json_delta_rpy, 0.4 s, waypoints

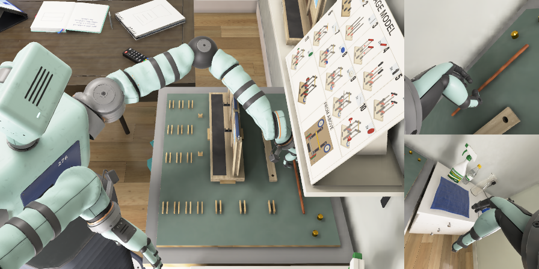R 430 -54 282, 0 0 -100, 100 0 0, 81, tips 13 -10 103, 18 89 104, 3 90 105. L 580 498 49, -4 -2 -100, -84 -53 4, 10, tips 14 -23 91, 15 -54 91, 5 -37 62. Base. Camera 746 -316 1106, -34 56 -76, 85 53 0

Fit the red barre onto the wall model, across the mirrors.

{"right": {"position": {"x": 0.3, "y": -0.1, "z": -0.1}, "rotation": {"roll": 0.0, "pitch": 0.2, "yaw": 0.0}}, "left": {"position": {"x": 4.5, "y": 5.7, "z": -10.4}, "rotation": {"roll": 1.1, "pitch": -2.0, "yaw": 0.0}, "grip": 0.05, "thumb": {"thumb_x": 0.9, "thumb_y": -1.3, "thumb_z": 0.0}, "index": {"index_x": 0.2, "index_y": 0.5, "index_z": 0.9}, "middle": {"middle_x": 1.0, "middle_y": 0.2, "middle_z": 0.5}}, "base": {"forward": 0.4, "left": -0.5, "turn_left": 0.0}}
